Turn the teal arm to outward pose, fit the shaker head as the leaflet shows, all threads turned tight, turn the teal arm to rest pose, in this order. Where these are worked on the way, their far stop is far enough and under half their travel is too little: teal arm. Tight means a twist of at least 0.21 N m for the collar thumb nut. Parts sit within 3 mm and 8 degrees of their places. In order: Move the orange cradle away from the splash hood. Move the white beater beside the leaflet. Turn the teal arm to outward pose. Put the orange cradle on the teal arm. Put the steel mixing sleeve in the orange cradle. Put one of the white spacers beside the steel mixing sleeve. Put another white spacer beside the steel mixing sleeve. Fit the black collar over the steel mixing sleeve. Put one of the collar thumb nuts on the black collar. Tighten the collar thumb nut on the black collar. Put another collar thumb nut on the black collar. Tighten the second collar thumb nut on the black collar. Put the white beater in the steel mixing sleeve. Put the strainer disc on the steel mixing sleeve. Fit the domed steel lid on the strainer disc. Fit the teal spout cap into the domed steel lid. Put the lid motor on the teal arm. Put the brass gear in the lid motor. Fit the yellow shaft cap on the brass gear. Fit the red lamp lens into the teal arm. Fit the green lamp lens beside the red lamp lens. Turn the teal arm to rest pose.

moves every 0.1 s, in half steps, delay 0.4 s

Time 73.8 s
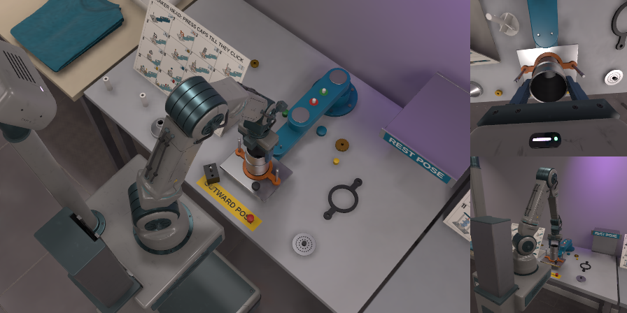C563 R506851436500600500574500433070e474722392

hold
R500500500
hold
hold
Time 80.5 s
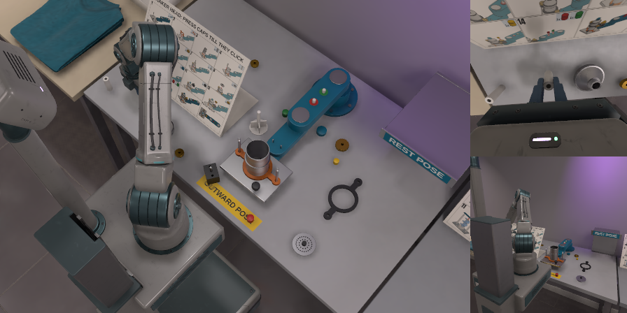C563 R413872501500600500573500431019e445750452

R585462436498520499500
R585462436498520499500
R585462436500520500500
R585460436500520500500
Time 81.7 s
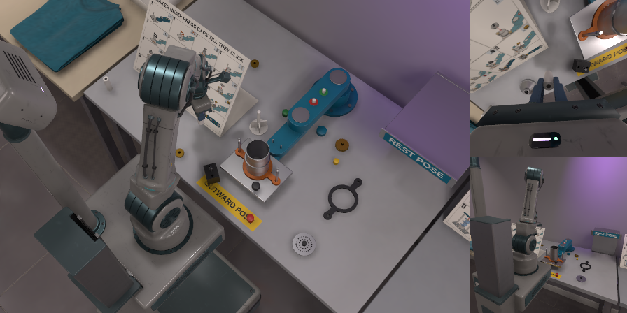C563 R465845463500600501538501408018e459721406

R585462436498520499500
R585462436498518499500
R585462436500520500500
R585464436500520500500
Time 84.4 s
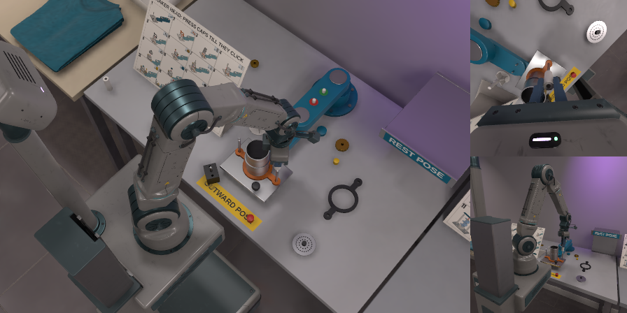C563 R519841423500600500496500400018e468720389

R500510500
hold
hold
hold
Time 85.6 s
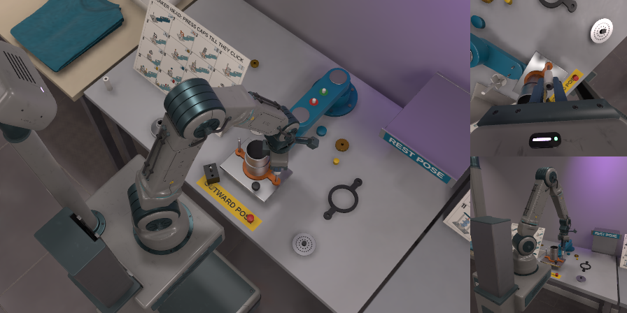C563 R519850423500600500495500400018e474723391

R498516499
R498512499
hold
hold
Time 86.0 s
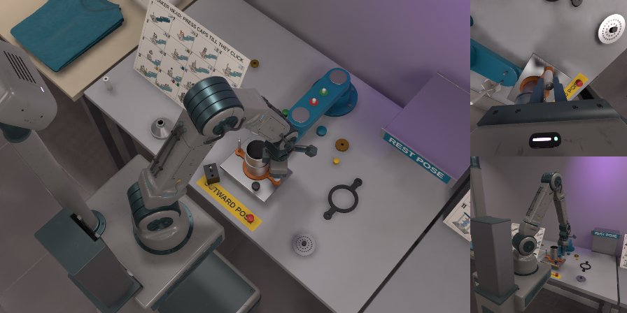C563 R520860423500600500496500400018e482727395

hold
R498500499499500502512
hold
R500500500
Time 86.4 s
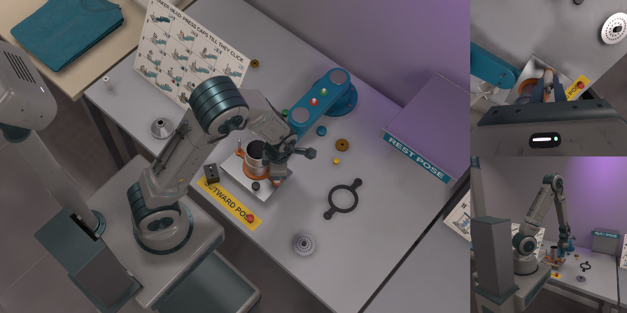C563 R520863423500600501496501400018e484728396

hold
R502490501
R500472500
R500446500
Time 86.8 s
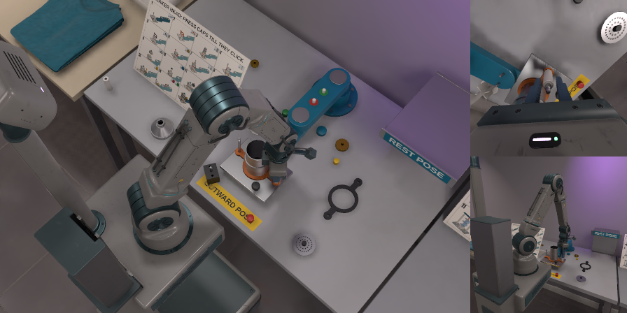C563 R519863423500600500496500400030e485728396

R499418502
R494402506
R484396511500500500500
R466404523
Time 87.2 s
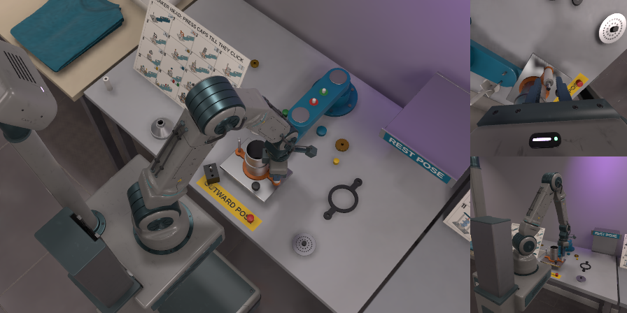C563 R519859423500600500496500400030e483727395

R446420539
R430444550
R420472558
R412496562500500500512
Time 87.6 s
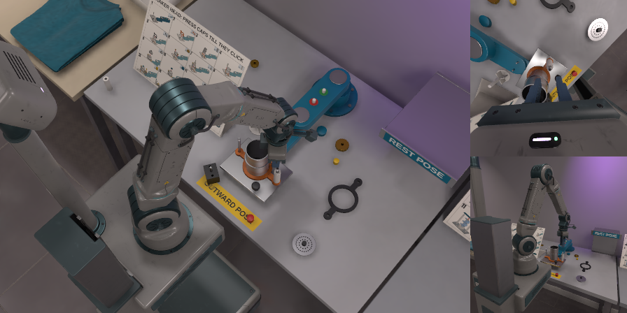C563 R517838425500600500496500400030e467720389

R411510564
R412518562
R414522563
R414524563
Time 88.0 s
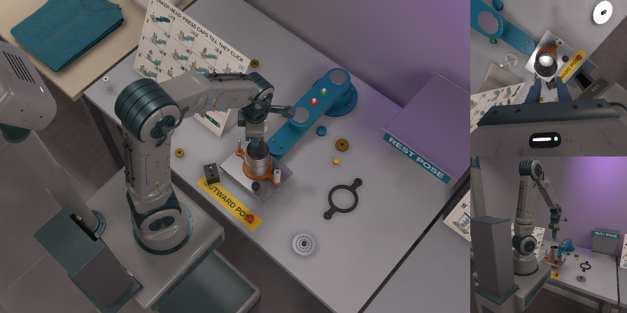C563 R501828436500600500496500400031e452716387

R414524563
R412522562
R412522562e524510540
R414522563
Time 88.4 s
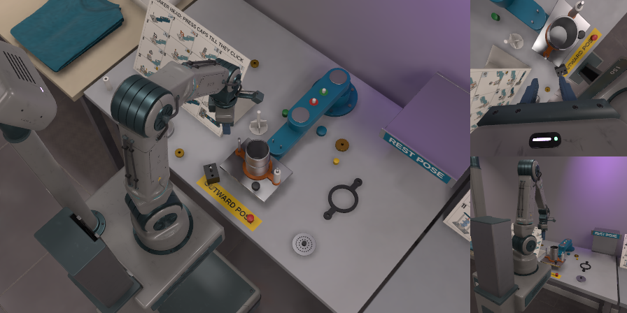C563 R482832449501600500496500400042e449716389

R414522563
R412522562
R412522562
R414522563
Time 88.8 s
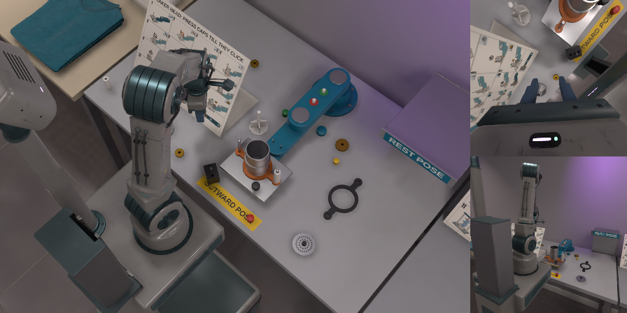C563 R462837462501600500496500400042e453718397

R414524563
R412524562
R413522561
R413522561
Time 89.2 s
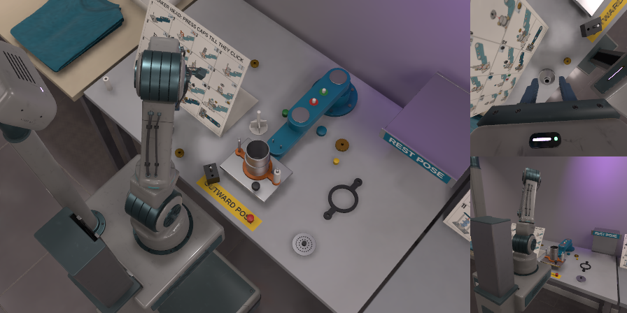C563 R443842475500600500496500400042e456722410

R412522562e472542570
R414522563e468546568
R414522563e460548565
R412522562e455550562
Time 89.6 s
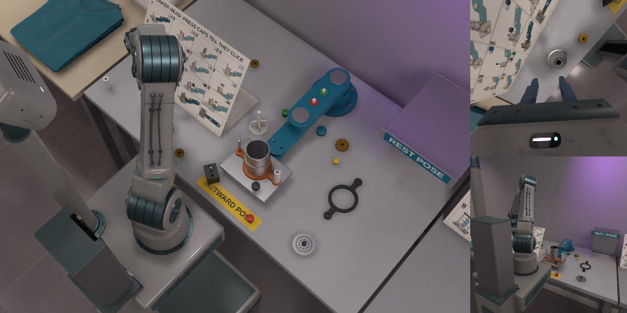C563 R426846487500600500495500400042e452729426

R412522562e452554559
R413522561e448558555
R413522561e446562551
R424530555e447562545
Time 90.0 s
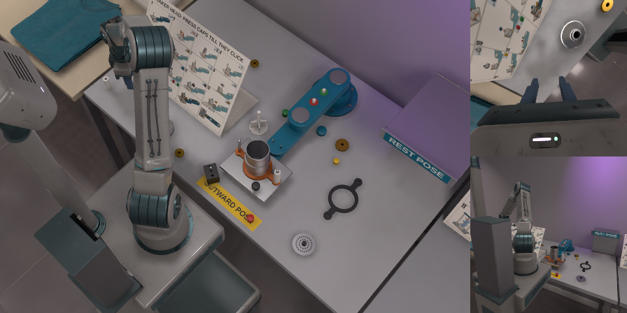C563 R405852501500600500495500400042e444739441

R441542543e456558538
R465544525e470546528
R485536512e485528516
R496522502e495514508
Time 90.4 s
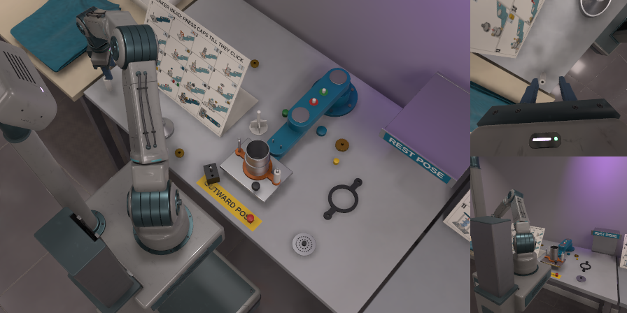C563 R386856514500600500495499400042e433751453

Re501504503
hold
R500498500501500498500
R500500500
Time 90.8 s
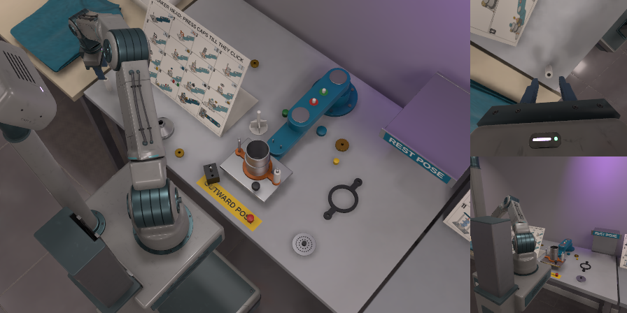C563 R379864519500600499495499400042e426762459

hold
R503508499
R504524498
R501540498
